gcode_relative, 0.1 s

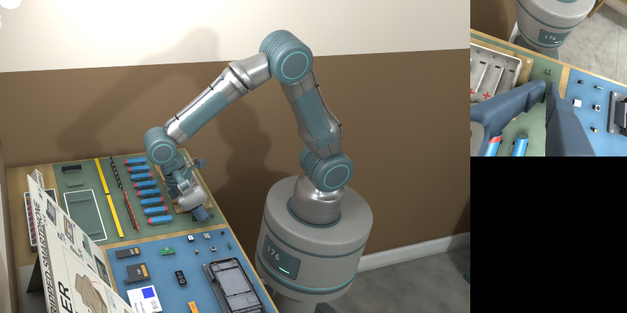R 409 -119 23, -39 30 -87, 38 91 14, 8. Base. Camera 1198 658 958, -63 -55 -55, -71 69 13

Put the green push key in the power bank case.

G91 G1 X-0.4 Y-0.5 Z-1.7 A0.0 B0.0 C0.0 S9.0
